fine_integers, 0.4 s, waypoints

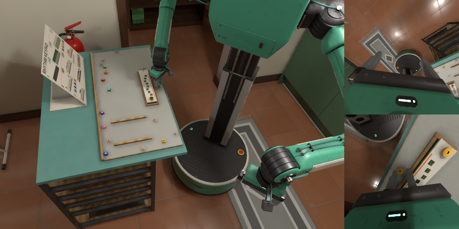R 131 -404 47, 2 0 -100, 99 -10 2, 25. L 630 246 303, 0 0 -100, 0 -100 0, 110. Base. Camera 1039 115 1063, -57 -26 -78, -48 87 6
13119,-40370,4732,23238,20958,162,2528,62958,24555,30305,-31366,25,37,11000,0,0,0

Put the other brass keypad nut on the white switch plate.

12657,-40512,3097,23286,20992,-21,2528,62959,24545,30306,-31373,25,43,11000,0,1,2
